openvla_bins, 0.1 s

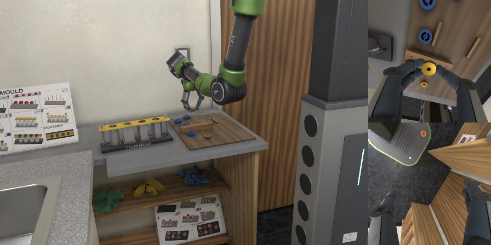R 586 54 1192, -15 83 54, -75 -45 48, 126, tips 0 -75 146, 12 74 147, -12 74 147. L 44 -71 1409, 6 94 34, 87 -22 44, 20, tips 0 19 145, 12 -18 147, -12 -18 146. Base. Camera 1384, -6 -94 -33

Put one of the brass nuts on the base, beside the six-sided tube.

128 128 128 128 128 128 255 128 128 128 128 128 128 128 128 128 116 129 119 127 116 124 10 128 128 128 128 128 128 128 128 128 128 128 128
